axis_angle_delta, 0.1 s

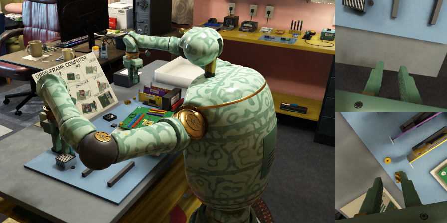R 659 -329 950, 0 -1 -100, -93 37 0, 30. L 437 417 1001, 0 0 -100, -100 6 0, 26. Base. Camera -293 1085 1595, 42 -80 -44, -88 -47 2

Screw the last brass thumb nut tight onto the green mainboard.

right position: 0.4 -0.9 -2.6; rotation: -0.04 -0.02 1.00 6.3
base: 0.0 0.0 0.0
